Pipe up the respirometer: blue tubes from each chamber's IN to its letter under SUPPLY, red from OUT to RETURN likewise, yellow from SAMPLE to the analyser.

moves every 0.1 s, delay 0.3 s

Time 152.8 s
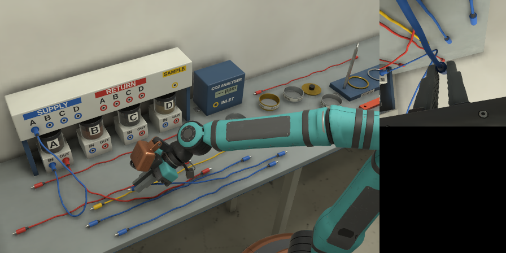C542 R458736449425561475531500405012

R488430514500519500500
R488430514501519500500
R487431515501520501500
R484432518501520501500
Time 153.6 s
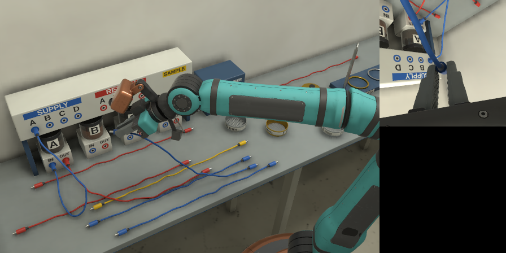C542 R448690459421561510487500401012

R471538533501522500500
R476555527501521500500
R483563521501520500500
R486567517500520500500
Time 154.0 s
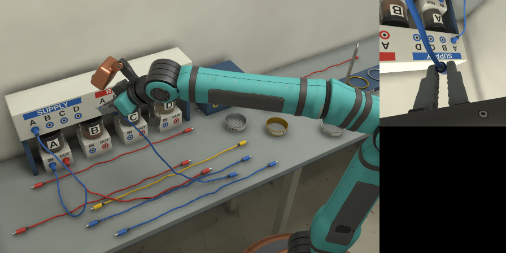C542 R438684471427561530461500408012

R489568515500520500500
R489568514500519500500
R490567514500519500500
R489567513500519500500
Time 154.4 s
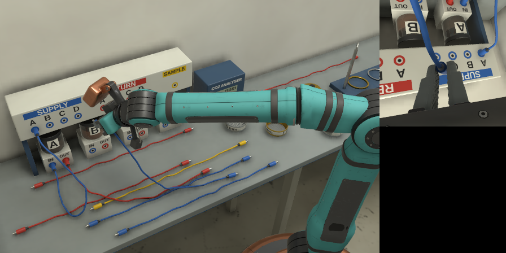C542 R431705478436561547440500420012

R490567513500519500500
R489565514500518500500
R490559516500515500500
R489550518500512500500
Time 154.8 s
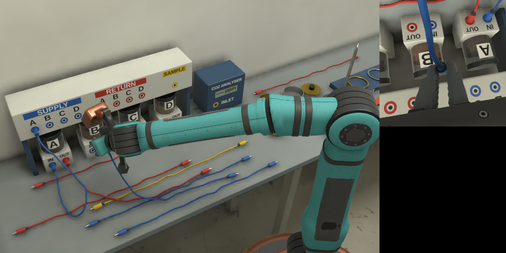C542 R427728483448561560424500435012

R489539519500508500500
R489530520500505500500
R491521519
R492513516
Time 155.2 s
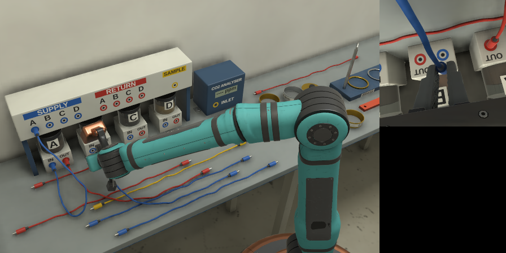C542 R422748489460561568414500449012

R496505510
hold
R500499501
hold
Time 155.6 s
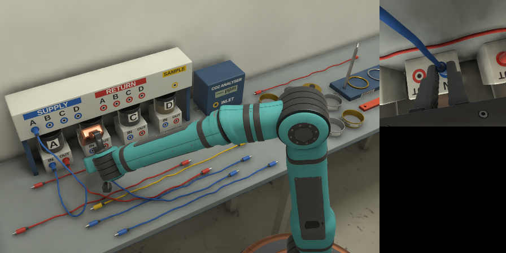C542 R419756495462561569412500452012

hold
R500499502501500500500
R499499505501500501500
R498499507
R497498508
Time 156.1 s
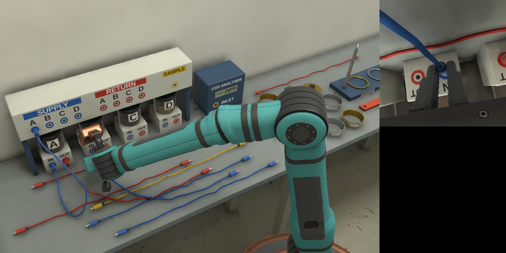C542 R418756496462561569413500451012

R496498508
R496498508
hold
R498499505
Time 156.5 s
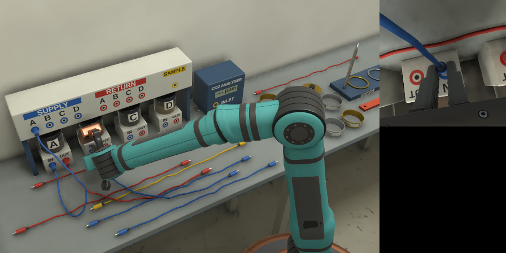C542 R417756498461560570413500452012

hold
hold
R498499507
R497499509502500501500
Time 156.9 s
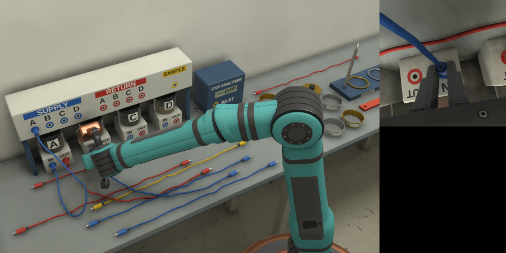C542 R417756499462561569413500452012

R496499513
R496500514503500502500
R496500514
hold
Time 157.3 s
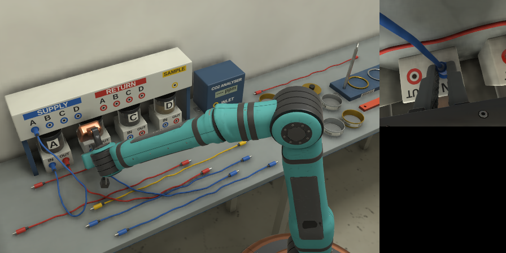C542 R416756500461561569413500451012

hold
hold
R499499505501501500500
R500499500500501500500
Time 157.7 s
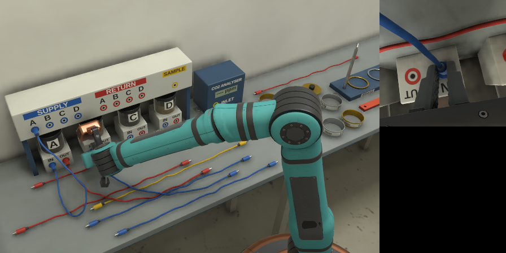C542 R416756501460560570413500451012

R501499498
R503499497500501500500
hold
hold
hold
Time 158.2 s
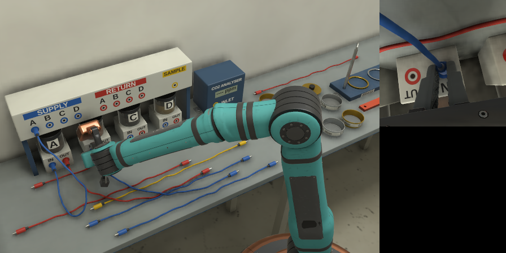C542 R416756501461560569413500451012

R503499499500501499510
R502499499500501499508
hold
R502497498500500500500
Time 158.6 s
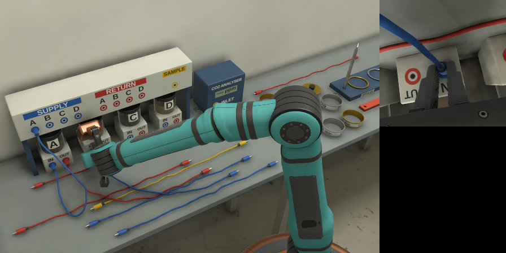C542 R416756501461560570413499451014

R507493489
R513487479
R519483470500501500500
R525482468499503500500
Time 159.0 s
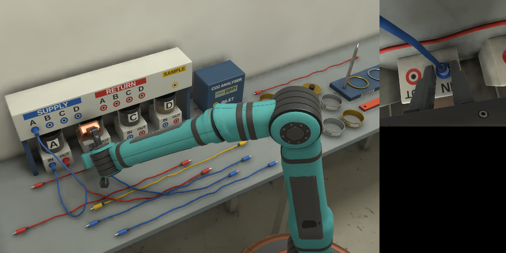C542 R416756500461560570413500451020

R533486472498508499500
R541489479497513499500
R548494487495518498500
R552496491495521498500
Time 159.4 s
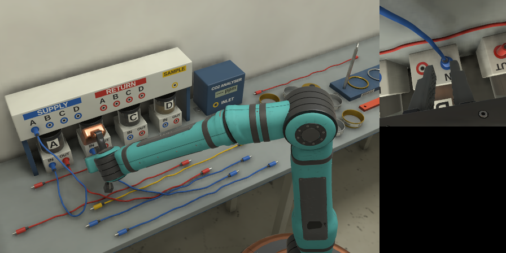C542 R423751491463561570412500453020

R554498494494522498500
R555498495494523498500
R555499495494523499500
R555498495494523499500
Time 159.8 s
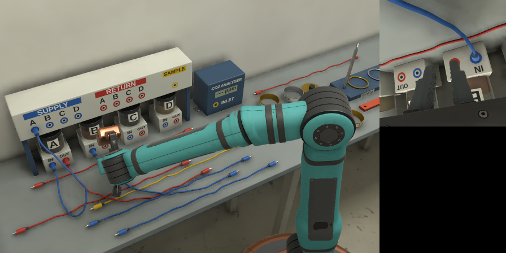C542 R438749486478565573404499472020

R555498495494523499500
R555498495494524500500
R555499495494524500500
R555499494494524500500
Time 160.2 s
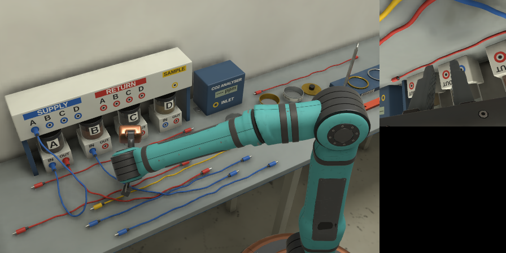C542 R456749485498570571400499497020

R555498494494523501500
R555498494494523501500
R556499494494523502500
R555499494494523502500
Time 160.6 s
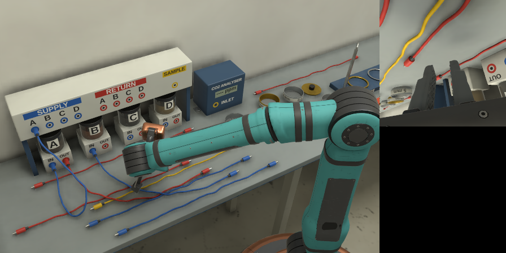C542 R475749483516575564403500525020

R555498494495523503500
R555498494495523503500
R555498493495523503500
R555499493495523503500
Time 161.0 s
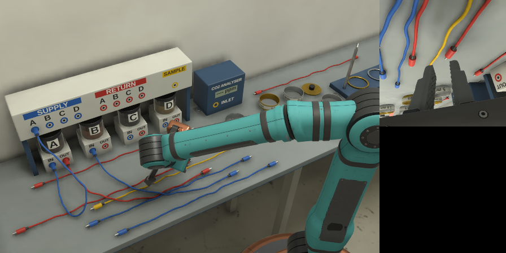C542 R493749482529579553413500549020

R553499493496523504500
R551499494496522504500
R542499495497518503500
R532499495498513502500
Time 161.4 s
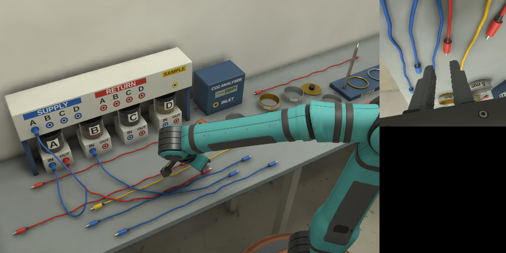C542 R511749480539584539429500570020

R519499497499508501500
hold
hold
hold
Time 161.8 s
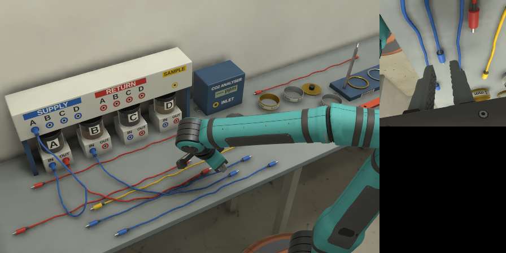C542 R525749478542586528444500583020

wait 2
R508509504
R516520509
R520527512
R519527512
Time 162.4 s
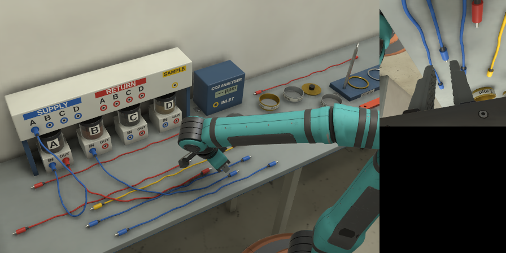C542 R526749478543586527446500584020

R515523509
R511519506
R507514503
R505512502
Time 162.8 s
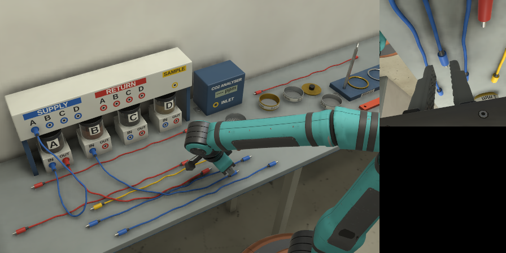C542 R531757482543586527446500584020

hold
R502503500
hold
R500499499500501501480
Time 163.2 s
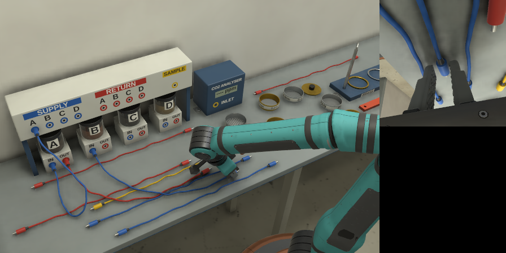C542 R534763484543586527446500584020

hold
hold
hold
hold
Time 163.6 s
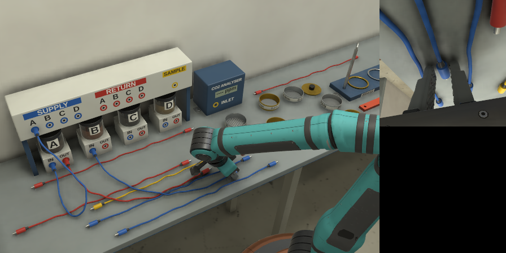C542 R535764484542586527446500584014

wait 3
R500500499
hold
hold
R499486499500499500500
R497472499500498500500
R489456499500494500500
R481448499500490500500
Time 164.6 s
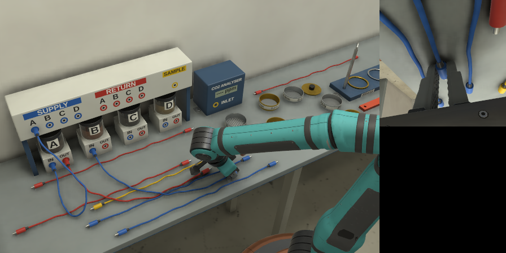C542 R535764484542587526447500585012

R469445498500486500500
R459446497500482500500
R451450496500480500500
R446454496500478500500
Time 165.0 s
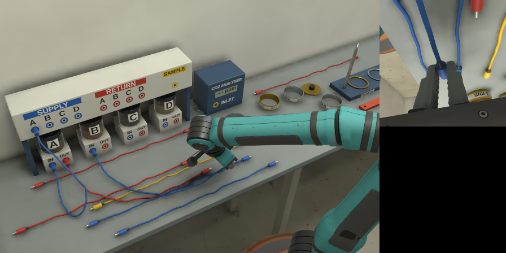C542 R530749484540587530440500580012

R441460496500478500500
R438466495500477500500
R434472495500478500500
R432477494501478501500
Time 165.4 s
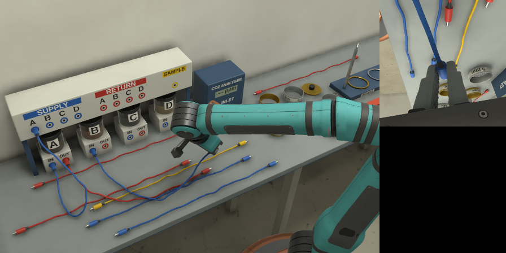C542 R514733483532587538423500564012

R431482494500478501500
R430486494500479501500
R430488495500479501500
R429489495500479501500
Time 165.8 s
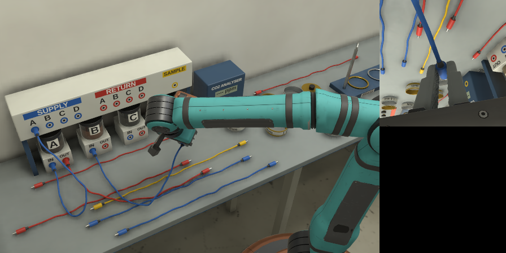C542 R491724481522587545409500542012

R429489494500479501500
R430489494500479501500
R430489494500479501500
R430489494500479501500
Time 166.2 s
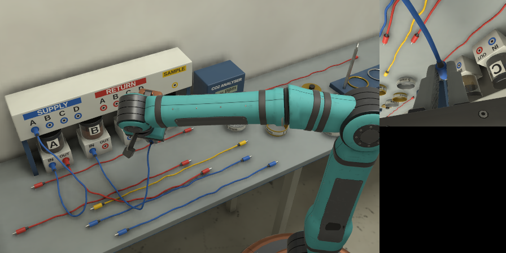C542 R467719479510587549402501519012

R429488494500479501500
R429488494500479501500
R429488494500478501500
R430488494500479501500
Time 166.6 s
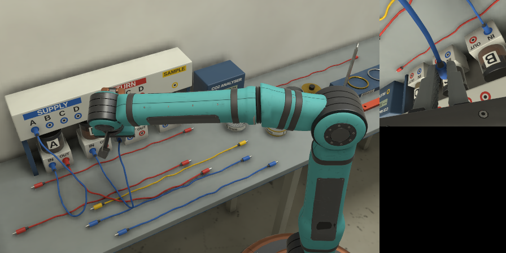C542 R443716476498587550400501494012

R431486494500479501500
R434487495500480501500
R444492502500484501500
R456500510500488501500
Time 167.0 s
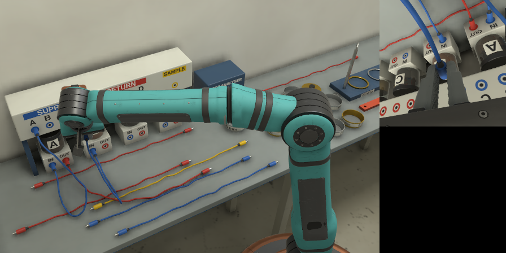C542 R418712474486587547405501470012

R470508517
R479513521500496501500
R486514520
R491510517
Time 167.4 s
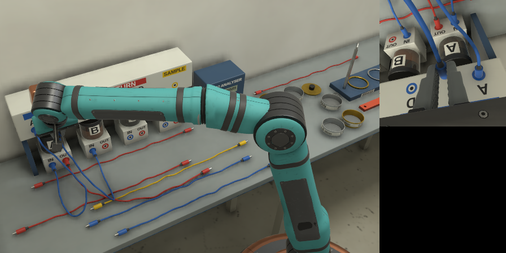C542 R399711475477587544412500453012

R495506510
R498502504
hold
hold
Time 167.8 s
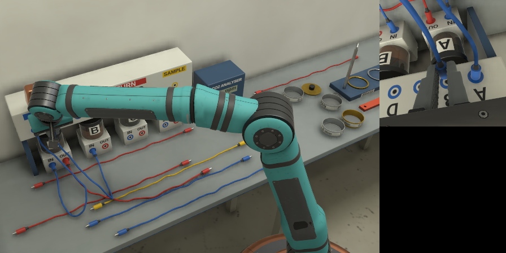C542 R394715481476587543413500451012

hold
hold
R502498500
R503497500
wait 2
R501498499
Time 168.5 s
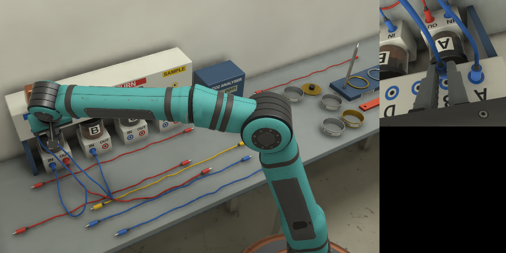C542 R394716482476587543413500451012

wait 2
R500499502
R499499505
R497499507501501500500
R497498508
R497498508
